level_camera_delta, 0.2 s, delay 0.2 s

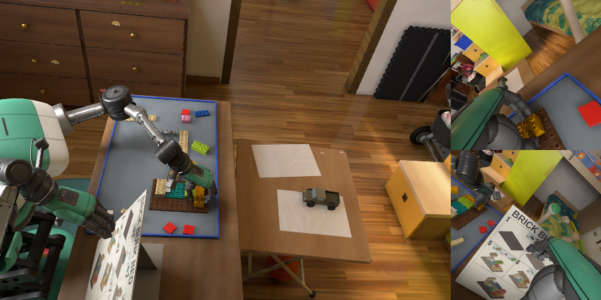R -239 789 504, 0 100 0, 100 0 3, 96, tips 15 -12 123, 21 106 124, 4 106 125, -13 107 122, -28 104 102. L 31 999 760, 0 100 0, -100 0 -1, 32, tips 14 -22 124, 23 -70 125, 7 -70 125, -10 -43 56, -22 -42 51. Base. Camera 1821, 8 71 70, 99 -11 0

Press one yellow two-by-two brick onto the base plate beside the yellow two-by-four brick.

R499500500500500500500 L478485505519500508506t500503500i500497500m500497500r500502505l500502505 B500500500
